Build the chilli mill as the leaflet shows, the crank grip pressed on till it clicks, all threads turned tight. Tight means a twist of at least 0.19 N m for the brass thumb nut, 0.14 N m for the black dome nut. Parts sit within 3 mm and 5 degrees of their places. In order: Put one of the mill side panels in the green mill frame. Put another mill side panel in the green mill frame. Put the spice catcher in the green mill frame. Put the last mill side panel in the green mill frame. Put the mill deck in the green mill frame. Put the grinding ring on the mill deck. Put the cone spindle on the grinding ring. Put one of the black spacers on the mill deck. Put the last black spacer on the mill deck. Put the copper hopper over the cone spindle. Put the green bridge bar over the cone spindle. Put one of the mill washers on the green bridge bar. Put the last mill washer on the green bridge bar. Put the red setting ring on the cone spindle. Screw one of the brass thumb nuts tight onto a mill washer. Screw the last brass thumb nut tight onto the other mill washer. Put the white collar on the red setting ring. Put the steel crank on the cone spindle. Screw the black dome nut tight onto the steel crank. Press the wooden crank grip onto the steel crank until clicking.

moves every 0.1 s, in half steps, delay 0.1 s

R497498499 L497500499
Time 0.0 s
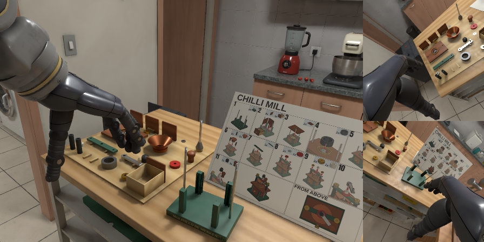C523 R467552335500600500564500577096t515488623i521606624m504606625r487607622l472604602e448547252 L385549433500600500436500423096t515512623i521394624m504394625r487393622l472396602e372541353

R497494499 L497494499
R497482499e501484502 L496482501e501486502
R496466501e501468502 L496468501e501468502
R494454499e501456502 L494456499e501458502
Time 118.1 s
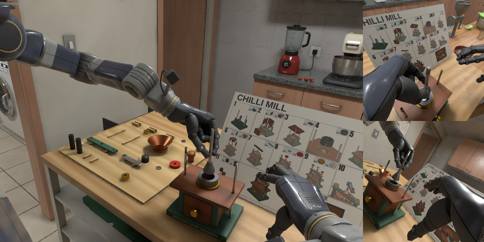C523 R544590356483575563500436577096t515488623i521606624m504606625r487607622l472604602e485567277 L518581390533579448415501447000t515463623i516444624m507455562r490457555l478458551e423549459

L497508499
L498508501499500498500
L498508501
L498508501
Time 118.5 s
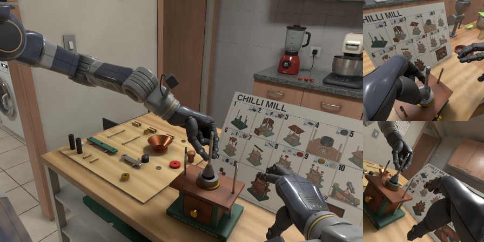C523 R544590356483575563500436577096t515488623i521606624m504606625r487607622l472604602e485567277 L518583390534578448415502447000t515463623i516444624m507455562r490457555l478458551e422550458

L497508499
L497508499
L498506501
L498506501t502494499
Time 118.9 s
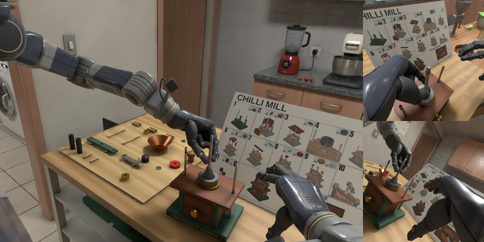C523 R544590356483575563500436577096t515488623i521606624m504606625r487607622l472604602e485567277 L518585390534578448415502447000t515463623i516444624m507455562r490457555l478458551e421552458

L497508499e503498501
L497508499
L497508499t501493498i501507498
L497508499
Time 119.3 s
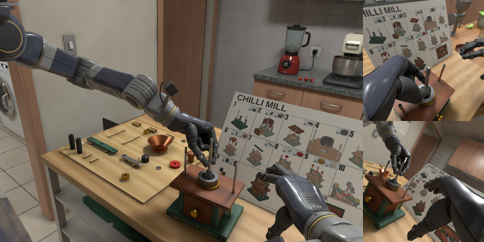C523 R544590356483575563500436577096t515488623i521606624m504606625r487607622l472604602e485567277 L518587390534578448415502447000t516463624i516444624m507455562r490457555l478458551e421552458

L497508499
L497506499
hold
hold
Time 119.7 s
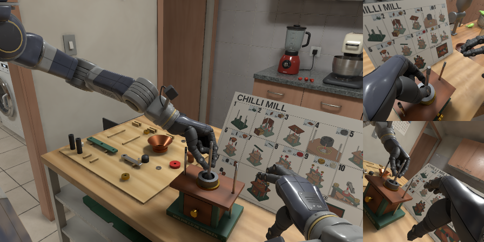C523 R544590356483575563500436577096t515488623i521606624m504606625r487607622l472604602e485567277 L518589390534578448415502447000t516463624i516444625m507455562r490457555l478458551e420554457

hold
Lt501496499i501504499
Lt499500500i500501500
Lt500502500i500499500
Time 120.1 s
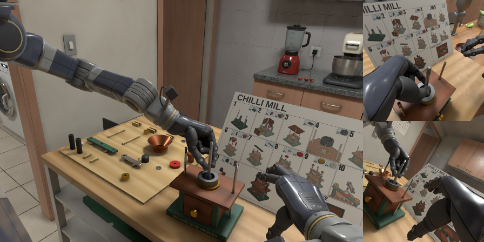C523 R544590356483575563500436577096t515488623i521606624m504606625r487607622l472604602e485567277 L518589390534578448415502447000t516463624i516444625m507455562r490457555l478458551e420554457

Lt500503500i499497500
Lt501504500i500496500
L498500501t500505500i499494500m500500502r500501502l500501501
Lt500505500i500495500m500503504r501504504l501503503
